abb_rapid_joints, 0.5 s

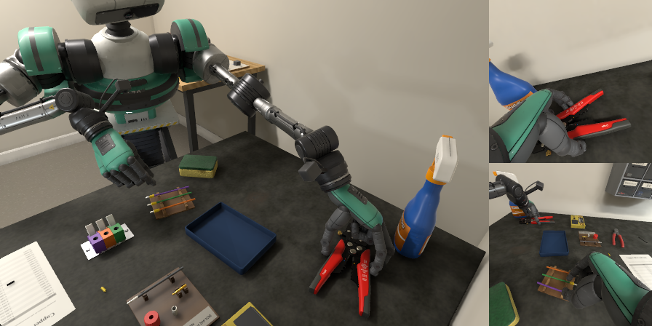R joints 73 52 -61 133 46 -70 88, 483 -30 70, 1 50 -87, 100 -3 0, 6, tips 15 32 124, 16 62 126, 6 43 74, -10 40 66, -21 39 60. L joints 86 16 -40 34 25 -57 53, 824 268 16, 21 -22 -95, -81 -59 -4, 72, tips 16 -2 124, 24 -89 126, 7 -88 125, -10 -40 66, -22 -39 60. Torso joints 144. Base. Camera 1059 -67 457, -76 36 -54, 43 90 0
T_ROB_R: MoveAbsJ [73.0,52.2,-61.3,132.8,46.4,-69.8,87.7], vmax, fine, tool0;
T_ROB_R: g_MoveTo 6.0;
T_ROB_R: Set_thumb [15.2,31.6,124.1];
T_ROB_R: Set_index [15.7,61.7,125.6];
T_ROB_R: Set_middle [5.9,43.4,74.2];
T_ROB_R: Set_ring [-9.9,40.2,66.3];
T_ROB_R: Set_little [-21.3,38.9,59.8];
T_ROB_L: MoveAbsJ [85.8,15.7,-40.0,34.1,25.0,-57.1,53.1], vmax, fine, tool0;
T_ROB_L: g_MoveTo 71.6;
T_ROB_L: Set_thumb [16.0,-1.9,124.0];
T_ROB_L: Set_index [23.8,-89.2,125.6];
T_ROB_L: Set_middle [6.9,-87.7,125.2];
T_ROB_L: Set_ring [-9.8,-40.2,66.0];
T_ROB_L: Set_little [-21.5,-39.0,59.9];
Set_torso [144.3];
Set_base [0.0,0.0,0.0];

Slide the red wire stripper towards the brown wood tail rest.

T_ROB_R: MoveAbsJ [73.1,52.1,-61.3,132.6,46.4,-69.8,87.6], vmax, fine, tool0;
T_ROB_R: Set_thumb [15.2,32.2,123.9];
T_ROB_R: Set_index [15.9,61.8,125.0];
T_ROB_R: Set_middle [5.8,43.3,74.9];
T_ROB_R: Set_ring [-10.2,40.2,66.6];
T_ROB_R: Set_little [-21.0,39.0,59.9];
T_ROB_L: MoveAbsJ [85.8,15.6,-40.1,33.6,24.9,-56.6,53.2], vmax, fine, tool0;
T_ROB_L: g_MoveTo 49.6;
T_ROB_L: Set_thumb [16.0,-31.4,121.5];
T_ROB_L: Set_index [22.7,-78.7,125.6];
T_ROB_L: Set_middle [6.3,-73.7,123.2];
T_ROB_L: Set_ring [-9.8,-40.2,63.0];
T_ROB_L: Set_little [-20.5,-39.0,56.9];
Set_base [0.1,0.0,0.0];
